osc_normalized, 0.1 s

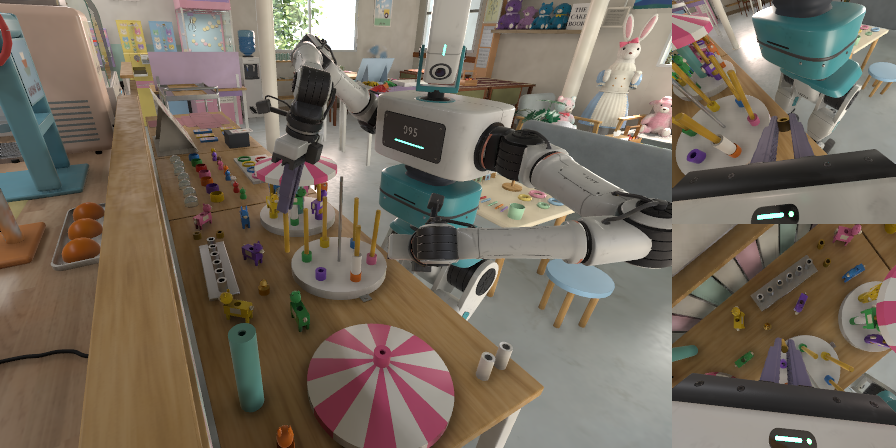R 503 -22 216, 15 -22 -96, -83 -56 0, 11. L 278 158 104, -52 -62 -59, -77 64 0, 20. Base. Camera 826 596 549, -53 -70 -48, -81 59 2

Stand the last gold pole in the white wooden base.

[-0.092, 0.089, -0.027, 0.000, 0.000, 0.000, 1.00, 0.004, 0.005, -0.086, -0.113, 0.067, 0.107, 0.99, 0.000, 0.000, 0.000]
